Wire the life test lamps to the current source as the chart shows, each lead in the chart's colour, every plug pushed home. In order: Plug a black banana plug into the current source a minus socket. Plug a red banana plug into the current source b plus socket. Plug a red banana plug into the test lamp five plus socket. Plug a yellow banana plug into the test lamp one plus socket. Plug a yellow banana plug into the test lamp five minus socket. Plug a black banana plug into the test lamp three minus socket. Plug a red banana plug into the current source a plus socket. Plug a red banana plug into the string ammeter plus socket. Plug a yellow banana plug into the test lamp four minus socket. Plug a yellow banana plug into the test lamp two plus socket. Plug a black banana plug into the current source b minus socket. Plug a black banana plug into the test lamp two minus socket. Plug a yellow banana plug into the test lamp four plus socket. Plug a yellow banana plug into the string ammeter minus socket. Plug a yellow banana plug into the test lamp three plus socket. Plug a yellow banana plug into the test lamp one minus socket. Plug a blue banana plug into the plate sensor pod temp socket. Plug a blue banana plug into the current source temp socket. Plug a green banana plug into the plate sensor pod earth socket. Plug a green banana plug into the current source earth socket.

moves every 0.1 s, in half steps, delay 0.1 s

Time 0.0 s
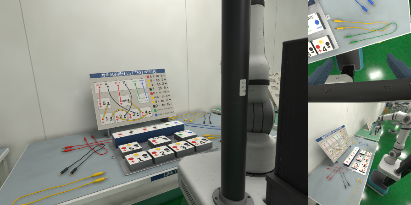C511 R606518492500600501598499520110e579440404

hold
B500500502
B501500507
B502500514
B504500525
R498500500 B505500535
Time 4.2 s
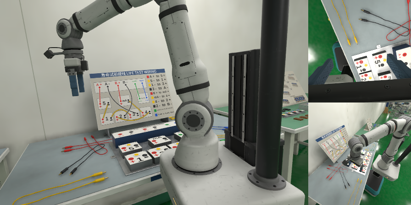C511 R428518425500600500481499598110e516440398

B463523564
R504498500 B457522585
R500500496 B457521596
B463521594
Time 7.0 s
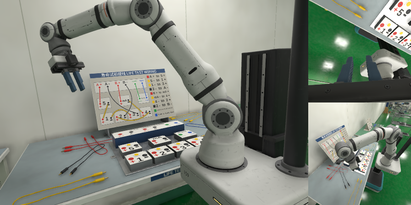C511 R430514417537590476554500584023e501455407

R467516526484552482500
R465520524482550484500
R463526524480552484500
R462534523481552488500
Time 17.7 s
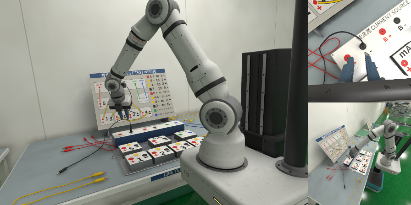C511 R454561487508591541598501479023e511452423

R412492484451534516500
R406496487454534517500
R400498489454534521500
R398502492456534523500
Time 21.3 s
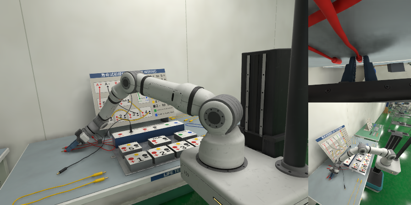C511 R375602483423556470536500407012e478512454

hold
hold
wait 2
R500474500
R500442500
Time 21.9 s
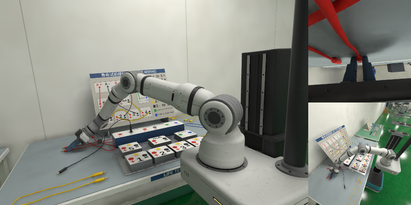C511 R375602483423556470536500407011e478512454

R500410500502498500500
R504396500502496498500
R508384501501490494500
R518378500503482492500
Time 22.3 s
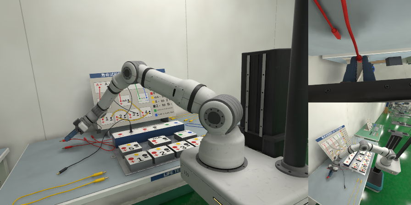C511 R376581483425558468539500408011e482498452

R532384502508468485500
R549398502512456481500
R559422507516450478500
R567442508518448478500
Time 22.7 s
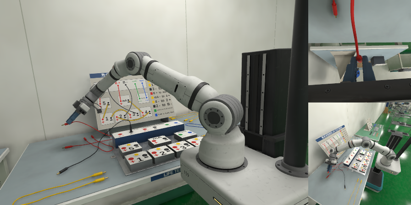C511 R384560483443569456562501421011e486492452

R572460512520448478500
R574468514520448480500
R576476513522448483500
R578480515522448485500
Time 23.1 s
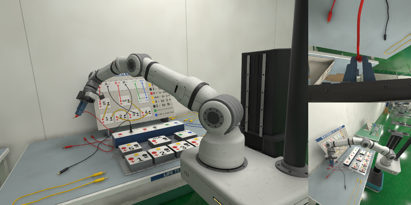C511 R399552486470582451585501448011e487494454

R578484515525448487500
R578488517525448489500
R579490519527446493500
R581492521528446495500
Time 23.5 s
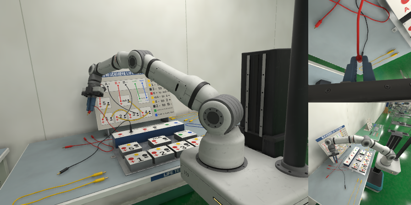C511 R413550489490590458597500476011e488491453

R579494521528448497500
R577496521528448499500
R577498521529448503500
R577498523529448505500
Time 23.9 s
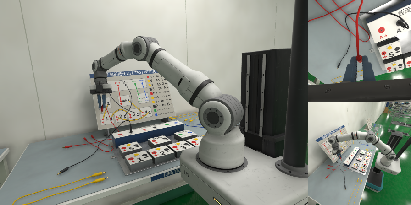C511 R430548495503598479599500517011e497474446

R575498523527448507500
R573498524525448509500
R571500522526450513500
R571500520524450515500
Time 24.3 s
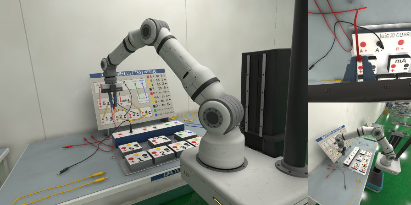C511 R444548499502600496588500547011e505464441

R569500520522450518500
R565500521520450518500
R563502519520450520500
R562504517519450522500
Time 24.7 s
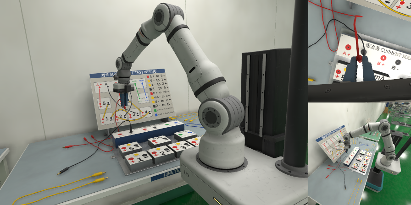C511 R457548503488599510566501575011e519453434

R560506515515450524500
R556506514511450525500
R554508512509450525500
R552510510509450525500
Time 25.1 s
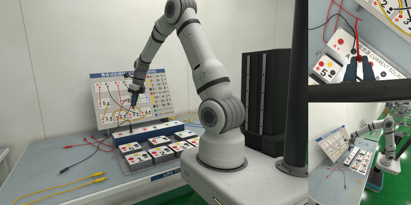C511 R471550507465593511532501595011e532448431

R550516510507450527500
R545524507505450528500
R537544506503452528500
R529566503501458524500
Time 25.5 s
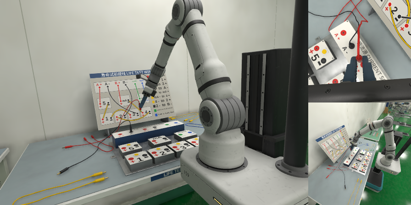C511 R480555508447585499499500600011e538450439

R516584502500474514500
R506588499
R500574498
R500556498
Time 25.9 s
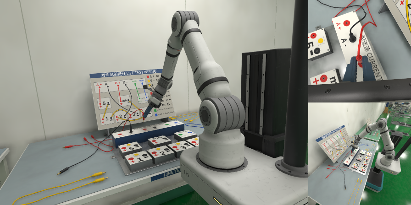C511 R482570508442581492487500599011e537456449

R500532500
hold
hold
hold
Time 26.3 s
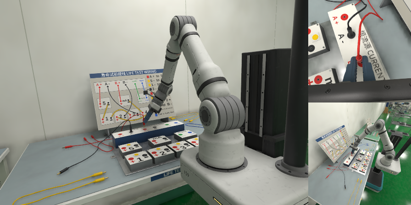C511 R482576508442581492487500599011e535459453

hold
R502508504500498502500
R503518508500498504500
R503522508
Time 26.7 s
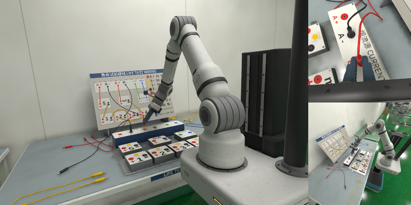C511 R482577509442581492486500599011e535460453

R500518504
R500512500
R500512498
R500510500
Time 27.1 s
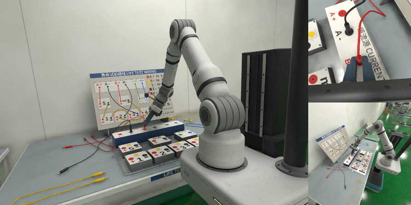C511 R483581509441580492486500599011e535462457

hold
hold
hold
R498512500
R498520500
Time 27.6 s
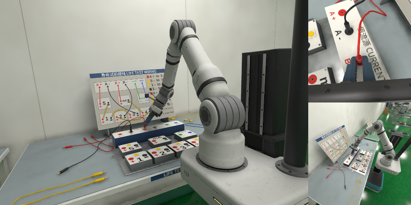C511 R483581509441580492486500599011e535462457

R498524500
R496524500
R496524500
hold
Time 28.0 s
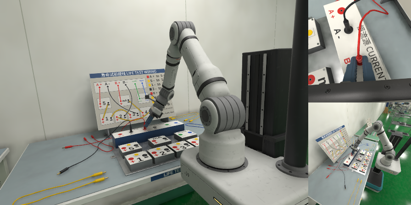C511 R483584509440580492486500599011e535464459

R498508500
R500500500
hold
R500498500
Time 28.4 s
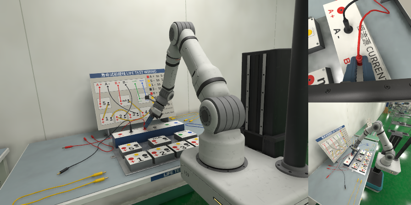C511 R483584509441580492486500599011e535464458

hold
hold
R500498500500500500512
hold
hold
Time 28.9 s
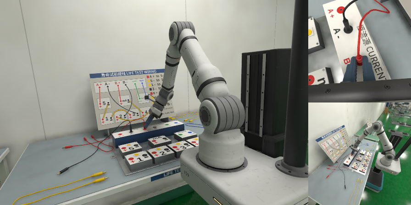C511 R482584509441580492486500599013e535464458

hold
hold
hold
R506488501500500500503
R518466502
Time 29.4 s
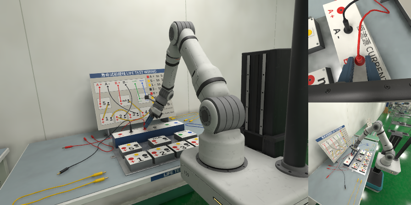C511 R483583509441580492486500599026e535463458

R533440504
R541418505
R533416504501492494500
R510426503502478482500
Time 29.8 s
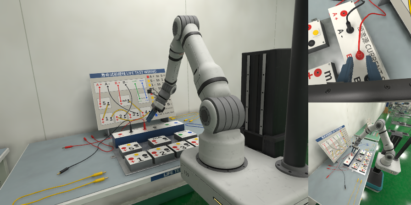C511 R489570511441580492486500599026e540456450

R482448502507466471500
R456470505510458465500
R440484505512456464500
R430492506514458466500
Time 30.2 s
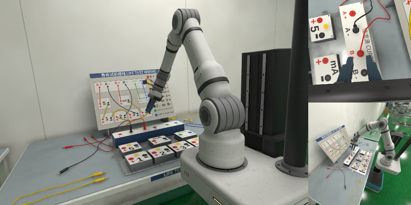C511 R485561511461591485463500593026e533456447

R424494507517458470500
R418496507521456469500
R415498510523456471500
R411500510525458473500
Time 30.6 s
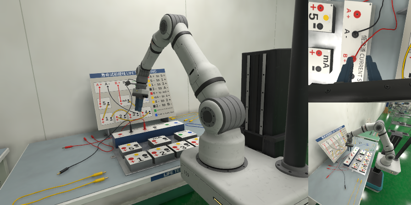C511 R469559513487599489436500577026e519461448

R409500513527458477500
R407500513528458479500
R405500513530458480500
R403502515532458482500
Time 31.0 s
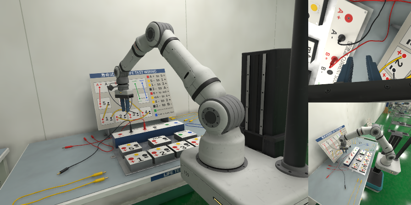C511 R450559515504600507417500555026e505468446

R401504516534458484500
R399506516535456486500
R397506516535456490500
R399506516536458494500
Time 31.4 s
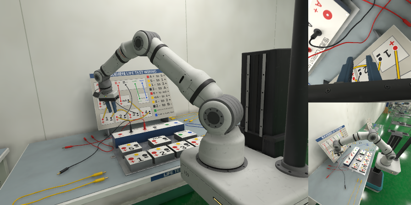C511 R433560517510595529405500531026e495475444

R399510516536458496500
R399514516536456498500
R401520514538456502500
R403526513539458504500
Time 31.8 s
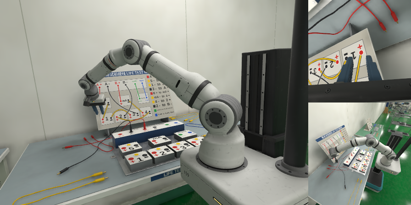C511 R412562520501585553400500502026e485483440

R409538513537458508500
R413552512535456510500
R426570509531460510500
R446586502525468509500
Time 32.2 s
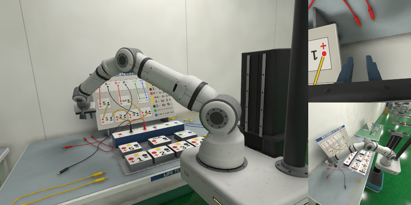C511 R393569523480568570404500472026e478490439

R466590502515480508500
R486582502507488505500
R498556502
R502528502
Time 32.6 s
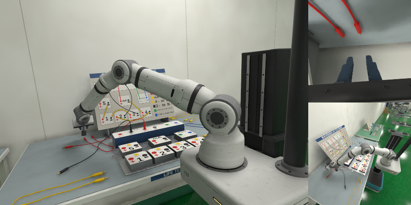C511 R384587523465558574410500457026e473503441

hold
hold
hold
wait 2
R500518500502500502500
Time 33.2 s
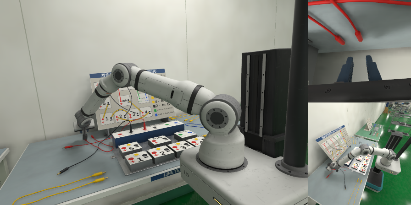C511 R384589523464558573410500457026e473504441

R498536498
R496550498502500500500
R496546498502500500500
R500540500
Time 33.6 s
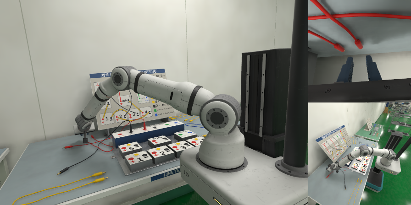C511 R384595523464557574410500457026e471508442

R500530500
R500516500
hold
hold
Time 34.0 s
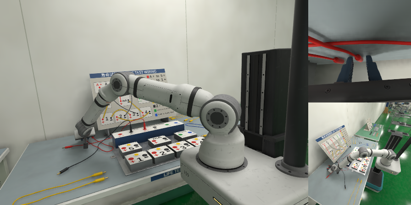C511 R384602523464556574410500457025e470513442

hold
R500500500500500500474
hold
hold
hold
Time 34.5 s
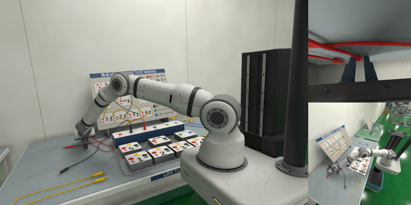C511 R384602522464556575410500457012e470513442

hold
hold
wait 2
R502472500
R502442500
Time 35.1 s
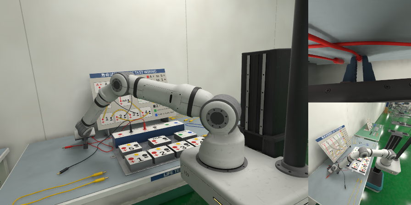C511 R384600523464556574410500457011e470512442

R502408500500502500500
R504396498498504498500
R509384493494508497500
R521380488485512494500
